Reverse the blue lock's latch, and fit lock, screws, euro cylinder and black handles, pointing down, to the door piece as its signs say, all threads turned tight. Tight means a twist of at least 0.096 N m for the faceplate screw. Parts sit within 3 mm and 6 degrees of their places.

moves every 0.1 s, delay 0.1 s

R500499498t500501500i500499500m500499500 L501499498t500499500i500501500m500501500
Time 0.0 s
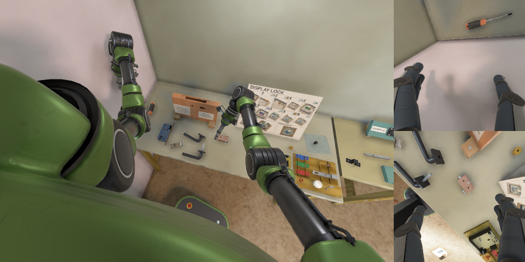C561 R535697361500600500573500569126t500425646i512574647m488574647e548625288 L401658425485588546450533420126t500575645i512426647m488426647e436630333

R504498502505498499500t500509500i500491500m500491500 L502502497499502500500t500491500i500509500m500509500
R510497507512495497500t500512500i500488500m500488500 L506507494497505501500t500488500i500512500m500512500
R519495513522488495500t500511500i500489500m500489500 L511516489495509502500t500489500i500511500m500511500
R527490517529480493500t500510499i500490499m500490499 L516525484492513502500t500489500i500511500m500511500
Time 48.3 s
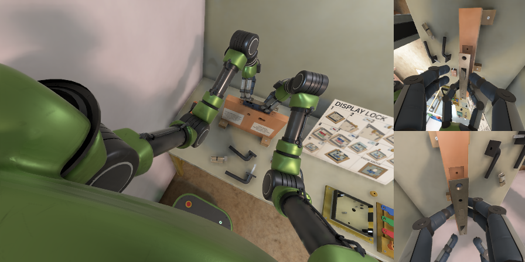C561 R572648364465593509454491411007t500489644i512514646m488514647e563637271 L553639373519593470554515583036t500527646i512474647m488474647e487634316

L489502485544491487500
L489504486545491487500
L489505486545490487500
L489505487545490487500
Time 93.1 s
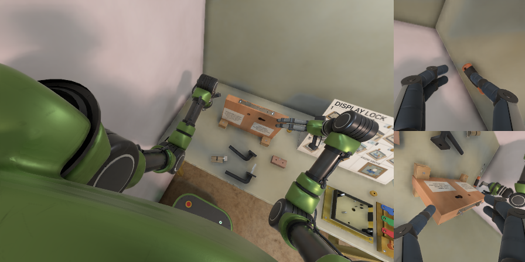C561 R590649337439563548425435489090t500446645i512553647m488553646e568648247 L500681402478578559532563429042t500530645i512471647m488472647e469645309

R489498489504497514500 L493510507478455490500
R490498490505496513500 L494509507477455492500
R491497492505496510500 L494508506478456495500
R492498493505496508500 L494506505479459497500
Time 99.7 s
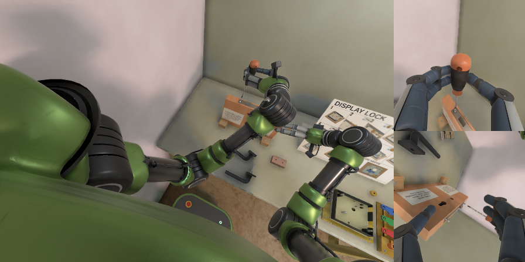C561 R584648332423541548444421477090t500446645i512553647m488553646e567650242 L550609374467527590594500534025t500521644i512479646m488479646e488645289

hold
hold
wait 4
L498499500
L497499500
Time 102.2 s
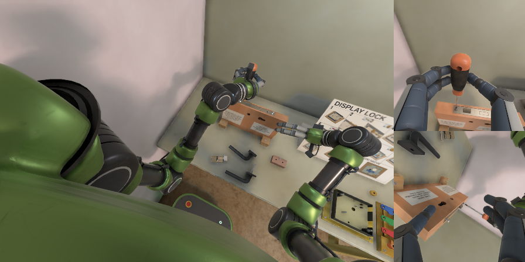C561 R584648332423541548444421477090t500446645i512553647m488553646e567650243 L548612376550529582585501448025t500521644i512479646m488479646e464652290

L492502505500556500500
L493502506500553499500
L493499505500542499500
L495494503
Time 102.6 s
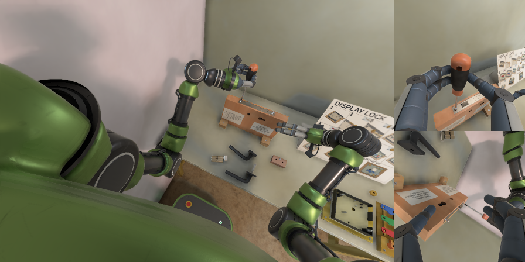C561 R584648332423541548443421477090t500446645i512553647m488553646e568650243 L548612376586528542543501410025t500521644i512479646m488479646e465647307

L498493499500502500500
L501493495500477501500
L503495491500459501500
L503497490500450500500
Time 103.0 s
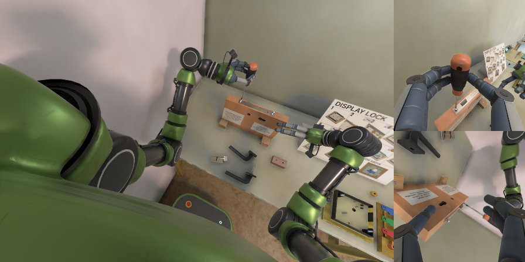C561 R584648332423541548444421477090t500446645i512553647m488553646e567650241 L547611376586529541543501410025t500521644i512479646m488479646e464648303

L503497491501447499500
L503497494501448499500
L503497495501450499500
L504496495501452499500t500473488i500525489
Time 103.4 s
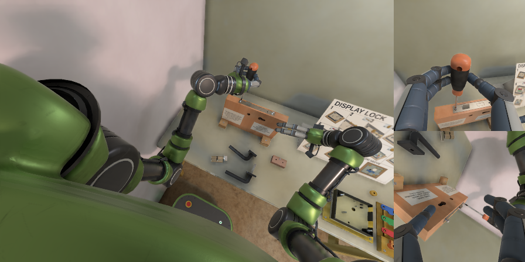C561 R584648332423541548444421477090t500446645i512553647m488553646e567650243 L548612376551530581584501446025t500521644i512479646m488479646e465652289

L505496495502452499500
L506496496502452499500
L507496497502452499500
L506496497502457499500
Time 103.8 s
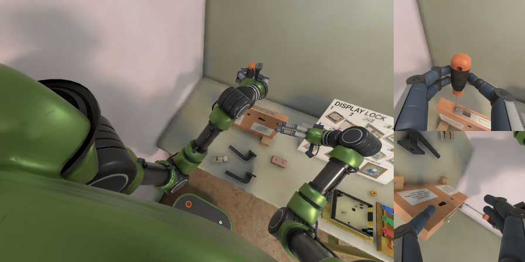C561 R584648332423541548444421477090t500446645i512553647m488553646e567650242 L549612375504530595600501496025t500521644i512479646m488479646e476650287

L504496497502464499500
L502496497501476499500
hold
hold
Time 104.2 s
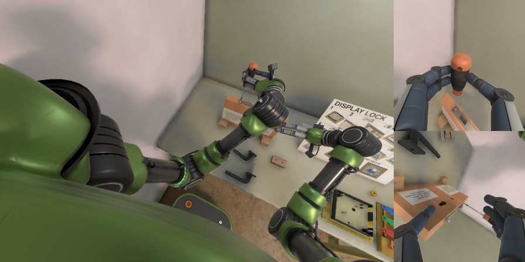C561 R584648332423541548444421477090t500446645i512553647m488553646e567650242 L549611375469529591595500532025t500521644i512479646m488479646e487645289

hold
L498499500
hold
hold
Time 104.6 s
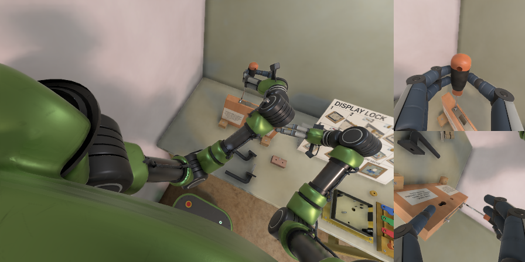C561 R584648332423541548444421477090t500446645i512553647m488553646e567650242 L549611375467529590594500534025t500521644i512479646m488479646e488645289

L499503499
L498507499500502500500
L496508499500514500500
L494505499500527500500
L491503499500538500500
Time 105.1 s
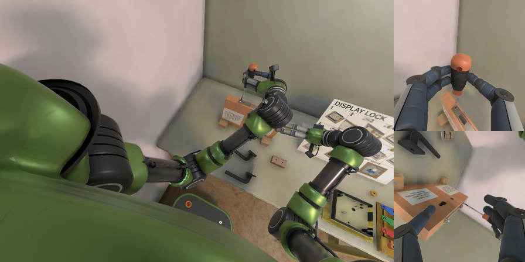C561 R584648332423541548444421477090t500446645i512553647m488553646e567650242 L549612375473529592596501528025t500521644i512479646m488479646e482648288

L490503499500543500500
L490503500500546500500
L491502501500547500500
L492502502500547500500
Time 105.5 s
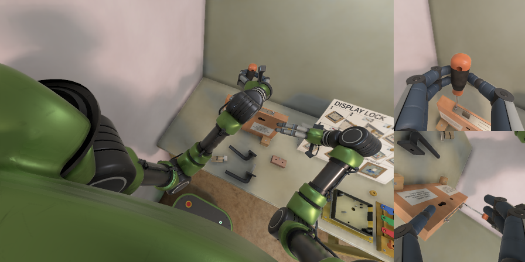C561 R584648332423541548444421477090t500446645i512553647m488553646e567650243 L548613376517529594598501482025t500521644i512479646m488479646e468652286

L493502502500548500500
L493503503500552500500
L493502504500556500500
L492502506500556499500
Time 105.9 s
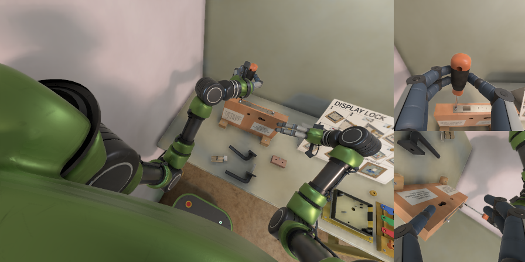C561 R584648332423541548444421477090t500446645i512553647m488553646e567650243 L548613376562529573576501435025t500521644i512479646m488479646e464651294

L492501506500553499500
L493498505500540499500
L495493503
L498493498500499500500
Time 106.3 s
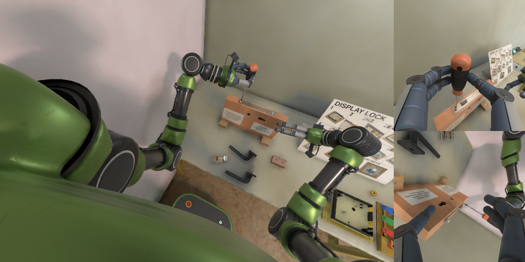C561 R584648332423541548443421477090t500446645i512553647m488553646e567650242 L547612376590529532534500406025t500521644i512479646m488479646e465645310

L501493494501475501500
L503496491501458501500
L504497490500450500500
L503497492500447499500
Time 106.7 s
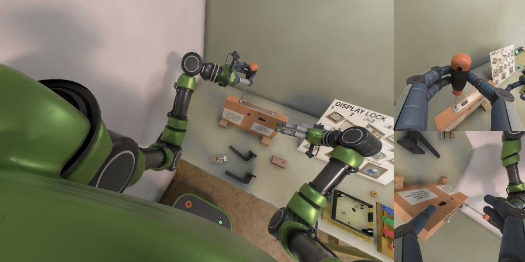C561 R584648332423541548443421477090t500446645i512553647m488553646e567650242 L548612376579530553555501417025t500521644i512479646m488479646e464650298

L503497494501448499500
L503497495502450499500
L504496495502451499500
L505496495502452499500
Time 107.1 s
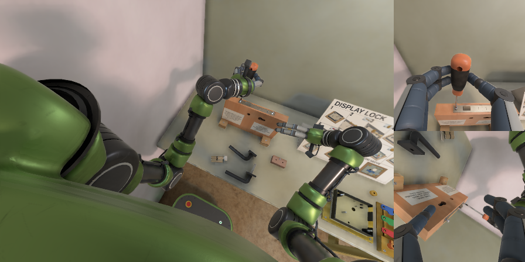C561 R584648332423541548444421477090t500446645i512553647m488553646e567650242 L548612376539531587591501459025t500521644i512479646m488479646e467652287

L506496496502452499500
L507496497502452499500
L506496497502458499500
L505495497501465499500
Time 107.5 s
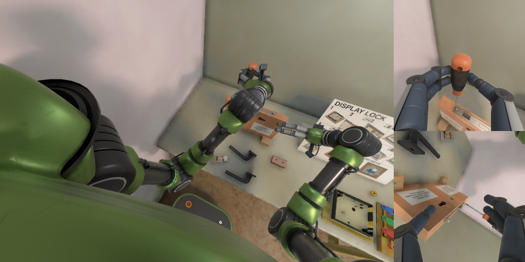C561 R584648332423541548444421477090t500446645i512553647m488553646e567650242 L549612375490530595600501510025t500521644i512479646m488479646e481648288

L502496497501478499500
hold
hold
L498499500500498500500
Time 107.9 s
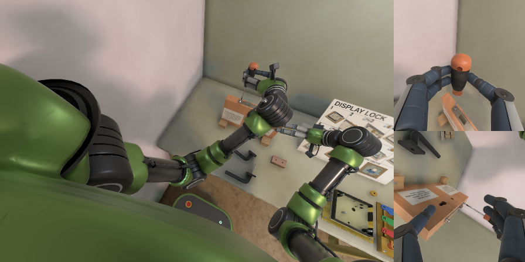C561 R584648332423541548444421477090t500446645i512553647m488553646e567650242 L549611375468529590594500533025t500521644i512479646m488479646e487645289

L498499500
hold
hold
L499504499
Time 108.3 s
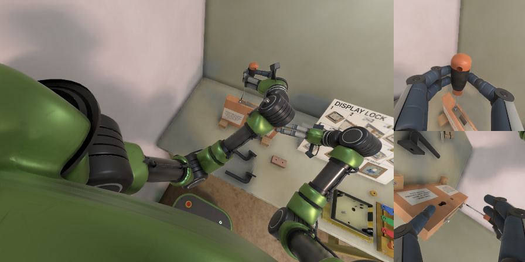C561 R584648332423541548444421477090t500446645i512553647m488553646e567650242 L549611375467529590594501535025t500521644i512479646m488479646e488645289

L498507499500502500500
L496508499500514500500
L494505499500527500500
L491503499500538500500
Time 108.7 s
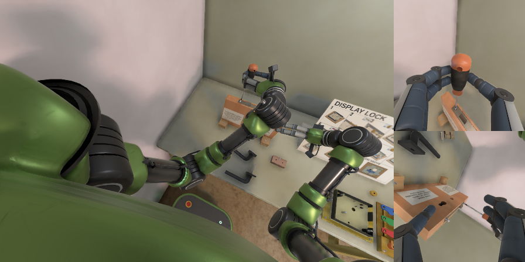C561 R584648332423541548444421477090t500446645i512553647m488553646e567650242 L549613375477529593597501524025t500521644i512479646m488479646e482648288

L490502499500544500500
L491502500500546500500
L492502501500546500500
L492502501500546500500
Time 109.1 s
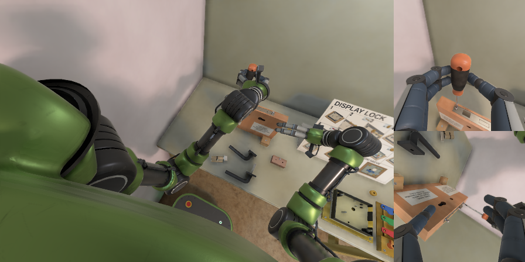C561 R584648332423541548444421477090t500446645i512553647m488553646e567650243 L548613376522529593597501476025t500521644i512479646m488479646e468652286

L493502502500547499500
L493502503500551499500
L493502505500555499500
L492502506501556499500
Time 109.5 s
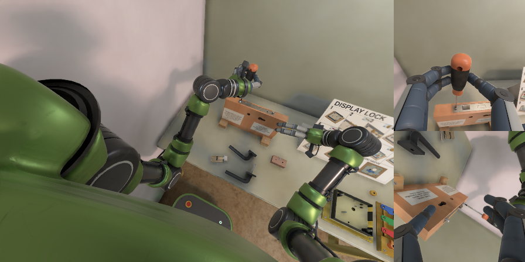C561 R584648332423541548444421477090t500446645i512553647m488553646e567650243 L548613376566529569572501431025t500521644i512479646m488479646e464652294

L492501506501553499500
L493498505500541499500
L495494503500526500500
L498492499500502500500
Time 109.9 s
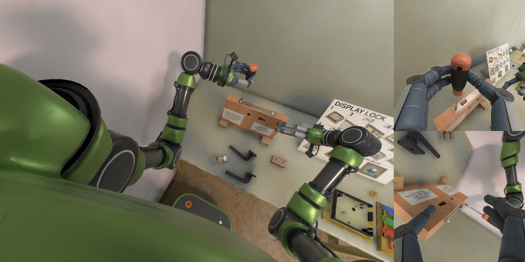C561 R584648332423541548443421477090t500446645i512553647m488553646e567650242 L547613376591528531532500405025t500521644i512479646m488479646e465646309

L501493495500477501500
L503495491500459501500
L503497490500450500500
L503497491501447499500
